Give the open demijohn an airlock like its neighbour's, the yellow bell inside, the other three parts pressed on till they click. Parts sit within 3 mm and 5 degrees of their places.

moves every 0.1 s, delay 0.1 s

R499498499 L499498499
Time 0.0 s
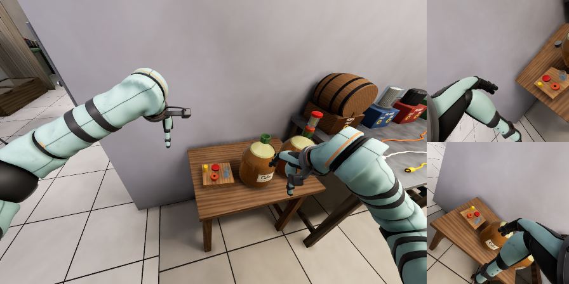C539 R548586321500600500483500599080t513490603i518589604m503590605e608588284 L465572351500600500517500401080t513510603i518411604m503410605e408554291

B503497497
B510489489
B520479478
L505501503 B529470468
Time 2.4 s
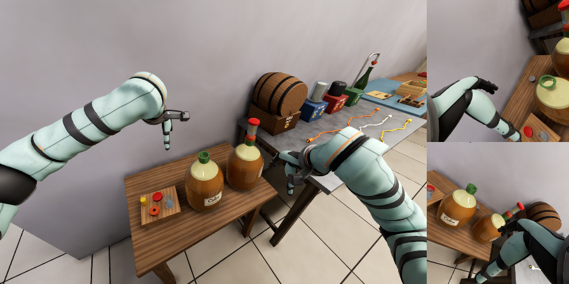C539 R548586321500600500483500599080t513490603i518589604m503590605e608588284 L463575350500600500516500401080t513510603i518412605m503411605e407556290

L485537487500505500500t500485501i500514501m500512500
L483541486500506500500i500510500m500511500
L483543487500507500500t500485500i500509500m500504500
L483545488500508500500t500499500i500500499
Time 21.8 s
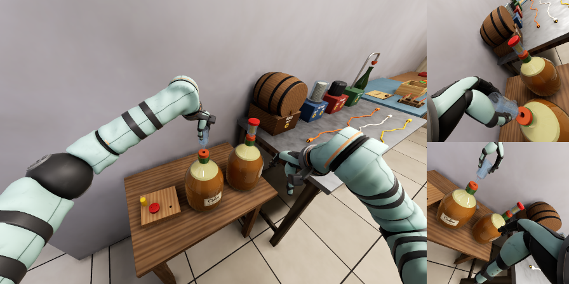C539 R548586321500600500483500599080t513490603i518589604m503590605e608588284 L492580363500600500468500405032t512483604i518439605m503438605e429558296

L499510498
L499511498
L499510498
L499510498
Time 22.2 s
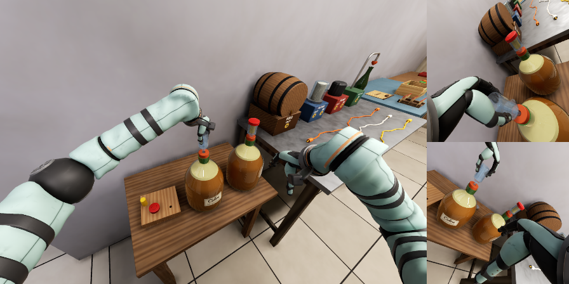C539 R548586321500600500483500599080t513490603i518589604m503590605e608588284 L491585363500600500468500405032t512483604i518439605m503438605e428561296

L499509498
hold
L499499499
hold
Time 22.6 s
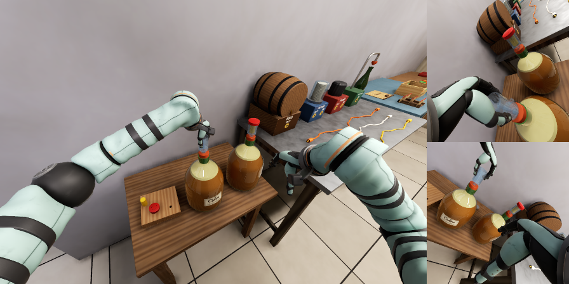C539 R548586321500600499483500599080t513490603i518589604m503590605e608588284 L491589363500600500468500405032t512483604i518439605m503438605e428564296

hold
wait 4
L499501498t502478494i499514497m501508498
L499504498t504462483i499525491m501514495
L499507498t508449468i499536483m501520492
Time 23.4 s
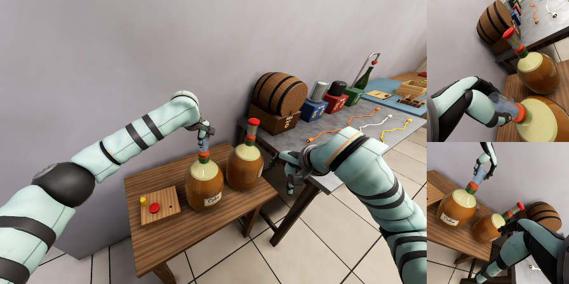C539 R548586321500600500483500599080t513490603i518589604m503590605e608588284 L491589363500600500468500405032t512483604i518439605m503438605e428564296

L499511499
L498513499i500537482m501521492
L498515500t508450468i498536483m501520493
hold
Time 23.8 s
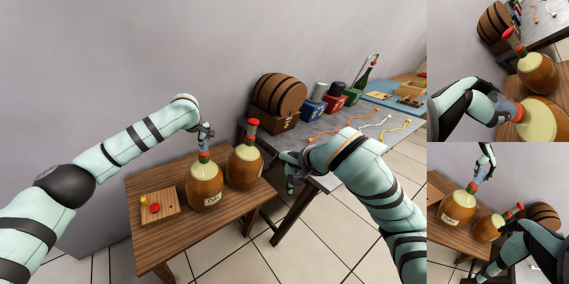C539 R548586321500600500483500599080t513490603i518589604m503590605e607589285 L491590364500600501468501405029t513480604i518439605m503438604e427565297

L498514500
hold
L499514500
L499513500t507452470i497535484m501519493
L499505500t506457477i497531488m501517495
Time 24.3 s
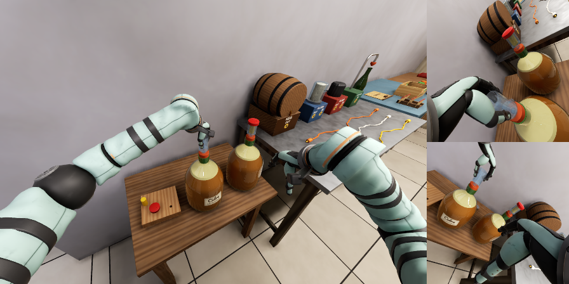C539 R548586322500600500483500599080t513490603i518589604m503590605e607589286 L491590364501600501468501405029t513480604i519439605m503438604e428565297

L499498500t504463483i498526491m501514496
L499496500t503469488i497521494m501512497
L499496499t502472490i496518495m501510497
Lt501474492i497516496m500508498
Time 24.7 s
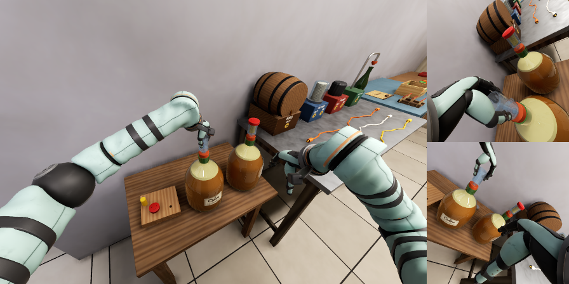C539 R548586321500600499483501599080t513490603i518589604m503590605e608588284 L491589363500600500468500405030t513482604i519439605m503439605e428564296

Lt501475492i499515496m500507498
Lt502477493i499514496
Li499513497m501507498
Lt501483496i499510498m501505499
Lt500494499i500504499m500502499
L499497499t500501500i500499500m499500500
Lt500501500i500499500m499499500
Lt500501500i500498500m500498500
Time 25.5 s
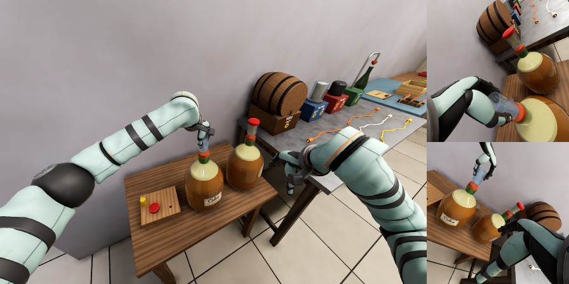C539 R548586321500600500483500599080t513490603i518589604m503590605e608588284 L491589363500600500468500405033t513484605i519438605m503438605e427564295

Lt500501500i500498500m500497500
Lt500506499i500494500m500494500
Lt500510499i499491500m500491500
Lt500507500i499494500m501494500
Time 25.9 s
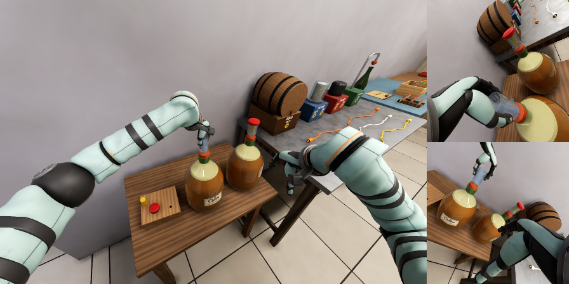C539 R548586321500600500483500599080t513490603i518589604m503590605e608588284 L491589363500600500468500405039t513486605i519435605m502435605e428564296

Lt500503500m501497500
L499496498m501500500
L499487498
L499477498
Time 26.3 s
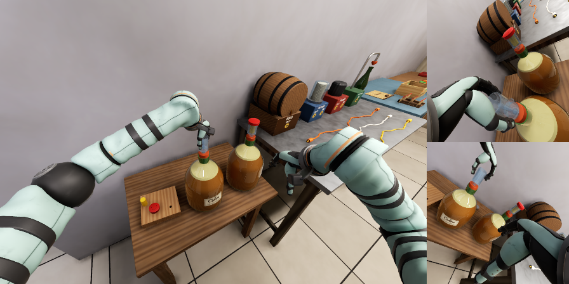C539 R548586321500600499483500599080t513490603i518589604m503590605e608588284 L491588363500600500468500405051t513493604i518429605m503429605e428564296

L498472498
L494473498
L483481495
L471492492
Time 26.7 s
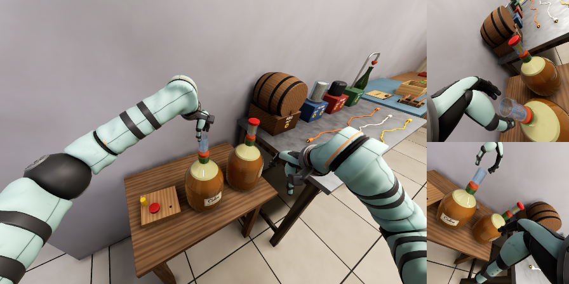C539 R548586321500600500483500599080t513490603i518589604m503590605e608588284 L490578363500600500468500405051t513493604i518429605m504429605e427558296

L460504490
L454513488
L454520488
L457526489
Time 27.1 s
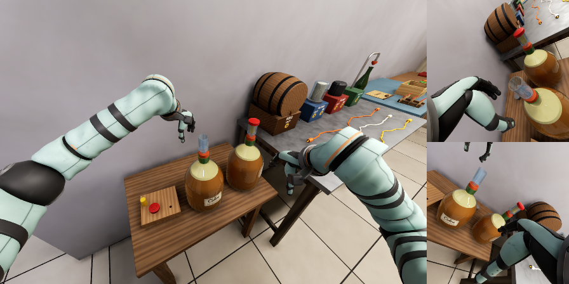C539 R548586321500600499483500599080t513490603i518589604m503590605e608588284 L475579359500600501468501405051t513493604i518429605m504429605e413561292

L459530490
L461532490
L463534490
L464535491
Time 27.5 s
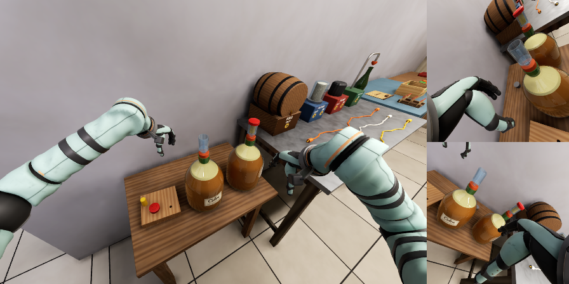C539 R548586321500600500483500599080t513490603i518589604m503590605e608588284 L457592355500600500468500405051t513493604i518429605m504429605e399571283

L465536491
L467538491
L469540492
L471541493e492523478
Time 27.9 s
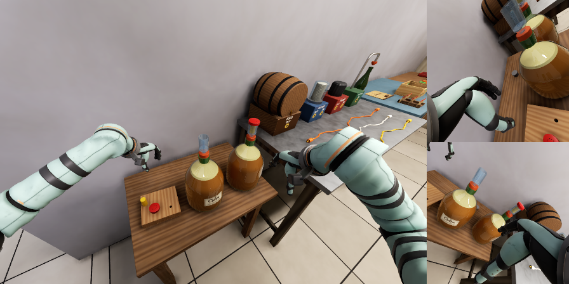C539 R548586321500600500483500599080t513490603i518589604m503590605e608588284 L442609352500600500468500405051t513493604i518429605m504429605e390580272

L472541493
L473542493
L476543493
L478544493
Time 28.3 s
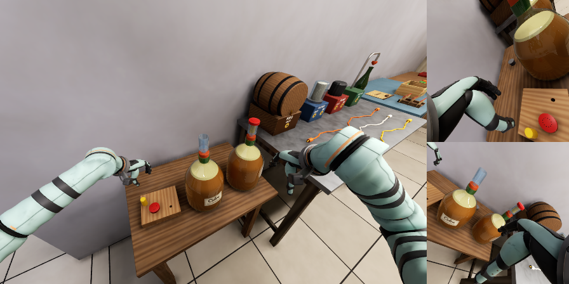C539 R548586321500600500483500599080t513490603i518589604m503590605e608588284 L429628349500600500468500405051t513493604i518429605m504429605e387588262

L483540495
L488536496
L493529497
L497520498
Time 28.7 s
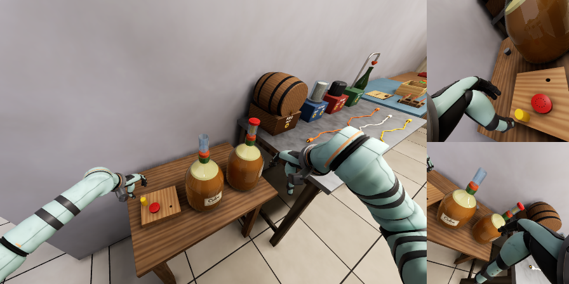C539 R548586321500600500483500599080t513490603i518589604m503590605e608588284 L421646347500600500468500405051t513493604i518429605m504429605e388595257

L500509499
hold
L500499499
hold
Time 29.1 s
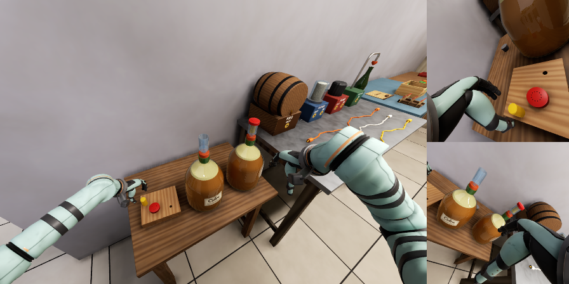C539 R548586321500600500483500599080t513490603i518589604m503590605e608588284 L420652347500600500468500405051t513493604i518429605m504429605e389598256

hold
hold
L501498500
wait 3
L501506499t500494500i500505500m500505500
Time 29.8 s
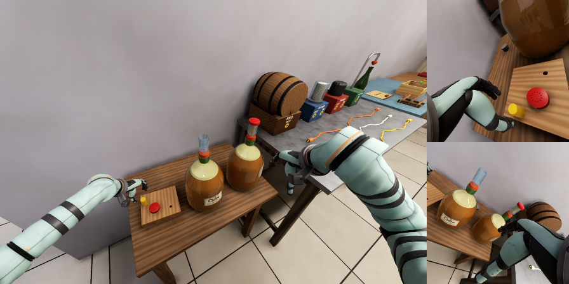C539 R548586321500600500483500599080t513490603i518589604m503590605e608588284 L421652347500600500468500405051t513493604i518429605m504429605e389598256

L501514500
L501517500t500494500i500505500m500505500
L501516499t500495500i500505500m500505500
L500512499i500504500m500504500
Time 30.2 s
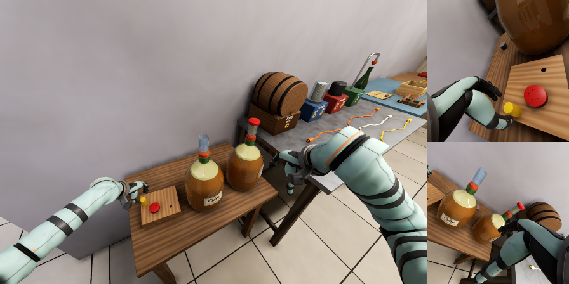C539 R548586321500600500483500599080t513490603i518589604m503590605e608588284 L421658347500600500468500405041t513488604i518434605m504433605e392600257

L500507499t500498500i500502500m500501500
L500503499t500492499i500506499m500503499
Lt499500500i500501500m500501500
Lt500493499i500506499m500504499
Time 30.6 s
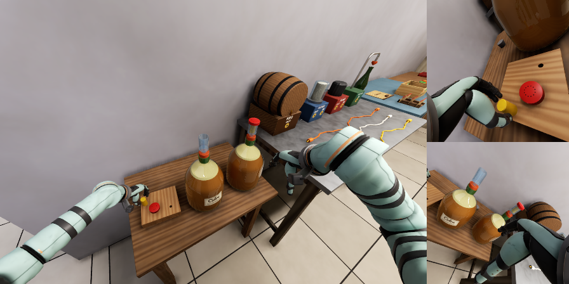C539 R548586321500600500483500599080t513490603i518589604m503590605e608588284 L421662347500600500468500405034t513484604i518438605m504437605e393601257

Lt500502500i500498500m500500501
Lt500499500i500502500m500502500
Lt500498501i500503501m500504501
Lm500505500
Li500505500m500505500
Lt500496500i500506500m500506500
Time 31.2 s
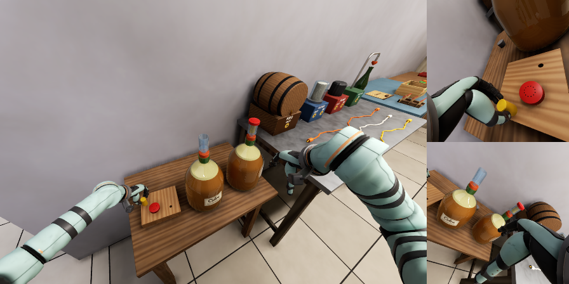C539 R548586321500600500483500599080t513490603i518589604m503590605e608588284 L421662347500600500468500405025t513480604i518443606m504442606e393601257

Lt500495500i500506500m500505500
Lt499500500i500501500m500505500
Lm500506500
Lt500496499i500505499m500501499
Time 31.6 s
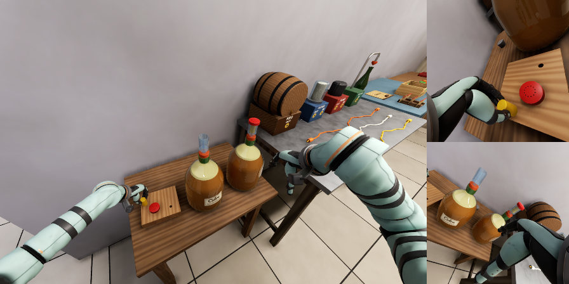C539 R548586321500600500483500599080t513490603i518589604m503590605e608588284 L421662347500600500468500405019t513478605i518446606m504447606e393601257

Lt501490498i500508498m500501499
L500497499
L500489499t501490498
L501479499t501490498i499507498m500502499
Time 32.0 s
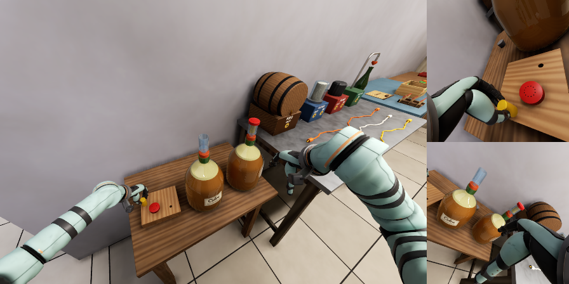C539 R548586321500600500483500599080t513490603i518589604m503590605e608588284 L421662347500600500468500405017t513478605i518448606m504448605e393601257

L504467500
L507458501
L512454501t502489497i499508498
L515451503t502488497m500502499
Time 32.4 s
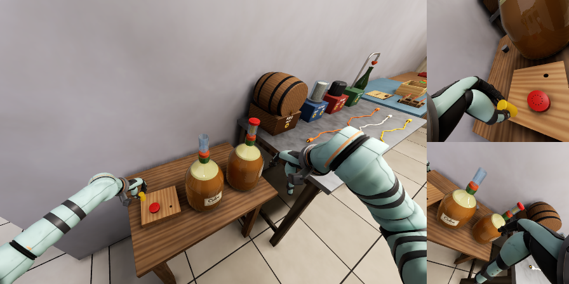C539 R548586321500600500483500599080t513490603i518589604m503590605e608588284 L423649348500600500468500405017t512478605i518447606m503448605e390597257

L518451503t502487497i499509497m500503499
L520452504i499510497
L522453504
L523453504
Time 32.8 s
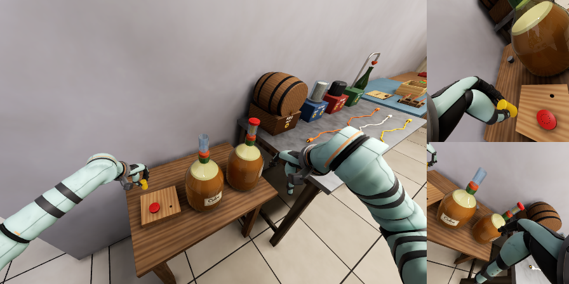C539 R548586321500600500483500599080t513490603i518589604m503590605e608588284 L430628349500600500468500405017t513477605i517447606m503449605e388589262

L524454505
L525455505
L526456505
L528456505
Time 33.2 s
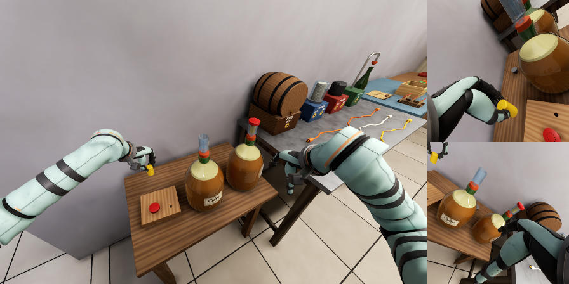C539 R548586321500600500483500599080t513490603i518589604m503590605e608588284 L441609352500600500468500405017t513477605i517447606m503449605e390580271

L529457505
L530458506
L531460507
L534461507
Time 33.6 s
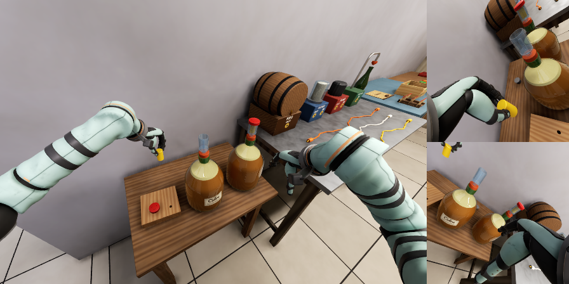C539 R548586321500600500483500599080t513490603i518589604m503590605e608588284 L453590355500600500468500405016t513477605i517447606m503449605e397569282

L536463507
L538466507
L540470507
L541474508
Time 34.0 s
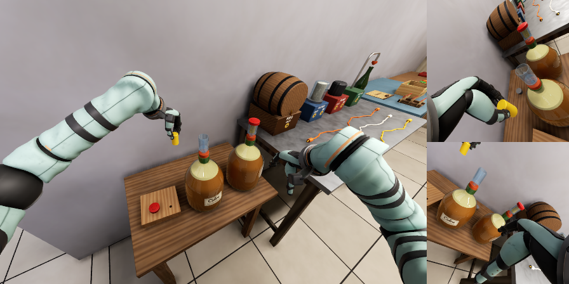C539 R548586321500600500483500599080t513490603i518589604m503590605e608588284 L469575358500600500468500405016t513477605i517447606m503449605e410558291

L539482508
L535490507
L526499505
L517505502
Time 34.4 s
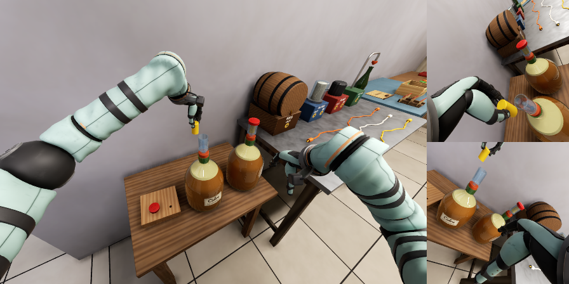C539 R548586321500600500483500599080t513490603i518589604m503590605e608588284 L486567362500600499468499405016t513477605i517447606m503449605e425550296

L507504500
L501501499t500488496i500511496m500502499
hold
L499498498
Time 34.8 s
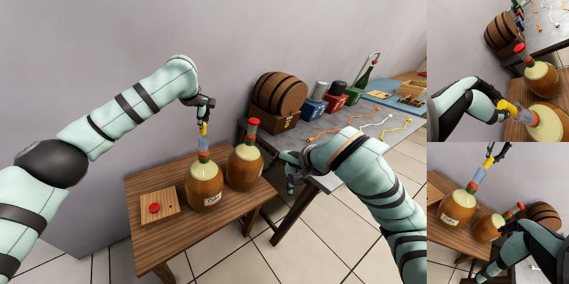C539 R548586321500600499483500599080t513490603i518589604m503590605e608588284 L491569363500600500468500405016t513477605i517447606m503449605e430551297

hold
hold
L498498498t503488497i499509497
hold
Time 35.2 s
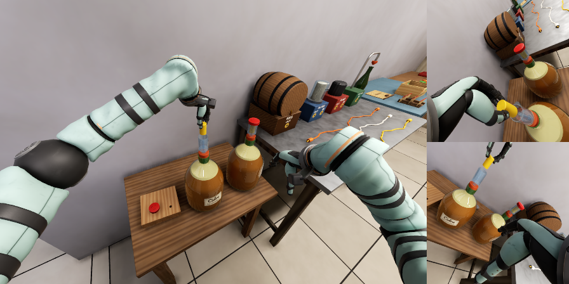C539 R548586321500600500483500599080t513490603i518589604m503590605e608588284 L491569363500600500468500405016t511477604i518448606m503448605e430551297

hold
hold
L499502499
L500506499
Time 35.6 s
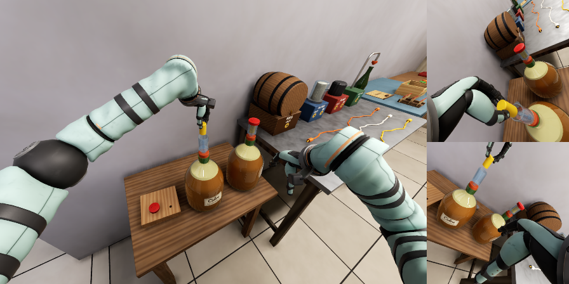C539 R548586321500600500483500599080t513490603i518589604m503590605e608588284 L491569363500600500468500405017t512478604i518448606m503449605e429551297

L500509499
L499511499
L499512498
L499513498
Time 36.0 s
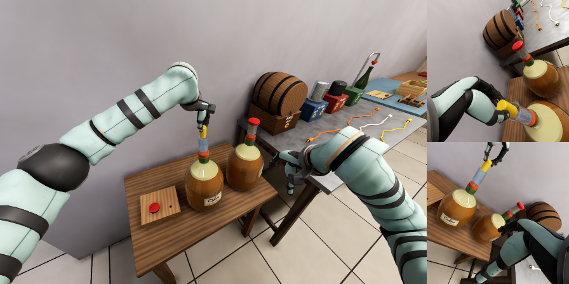C539 R548586321500600499483500599080t513490603i518589604m503590605e608588284 L491573364500600500468500405017t512478604i518448606m503449605e429553297

L499513498
L499511499
L499506499
hold
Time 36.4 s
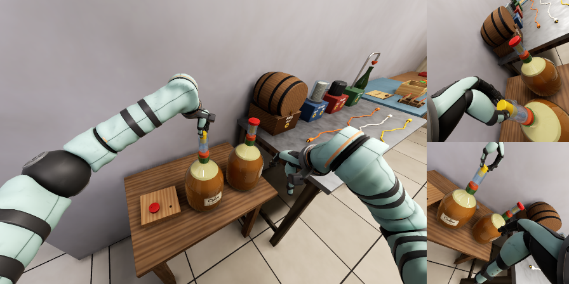C539 R548586321500600500483500599080t513490603i518589604m503590605e608588284 L491579363500600500468500405017t512478604i518448606m503449605e428557296

hold
Lt502491498i500507498m500501500
Lt501497500i500503500
Lt500501500i500499500m500499500
Lt500501500i500499500m500499500
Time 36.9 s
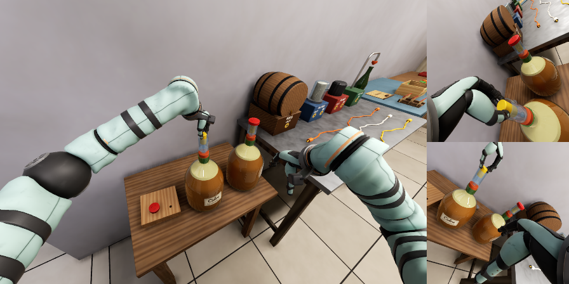C539 R548586321500600500483500599080t513490603i518589604m503590605e608588284 L491580364500600500468500405017t512478604i518447606m503448605e428557296

Lt500501500i500498500m500497500
Lt500502500i500497500m500497500
Lt500505500i500492500m500492500
Lt500511500i500485499m500488500
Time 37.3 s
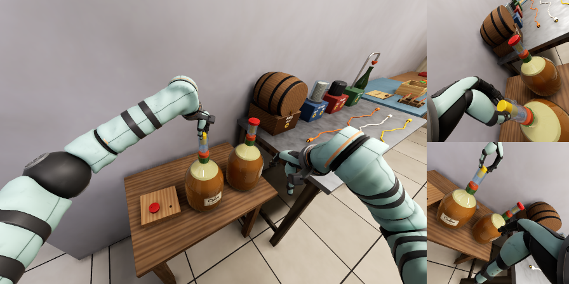C539 R548586321500600500483500599080t513490603i518589604m503590605e608588284 L491580364500600500468500405021t512480605i518446606m503446605e428557296

Lt501509500i500488499m500488500
Lt501505500
Li500498500
hold
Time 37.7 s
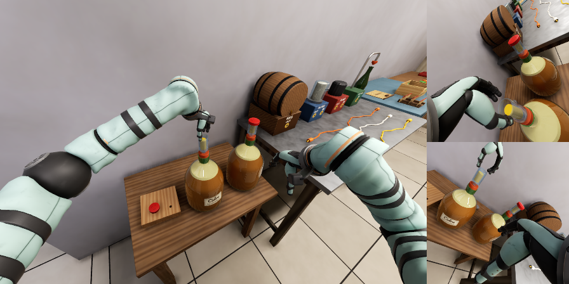C539 R548586321500600499483500599080t513490603i518589604m503590605e608588284 L491580363500600500468500405043t512489605i518433605m503434605e428557296

hold
hold
hold
hold
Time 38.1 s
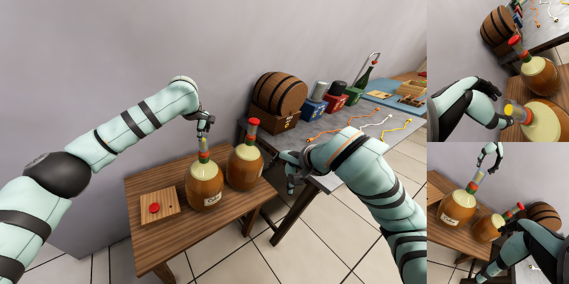C539 R548586321500600500483500599080t513490603i518589604m503590605e608588284 L491580363500600500468500405044t513489605i518432605m503433605e428557296

L496490497t500505500i500496500m500495500
L491483495t500507500i500493500m500493500
L479485491
L466494486
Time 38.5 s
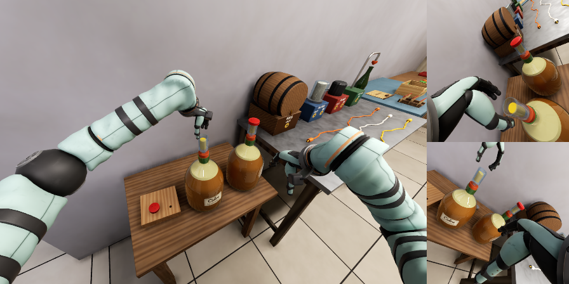C539 R548586321500600499483500599080t513490603i518589604m503590605e608588284 L489576362500600500468500405053t513493605i518428605m503428605e427556296

L459506483e464515488
L457517483
L459526484
L464532485
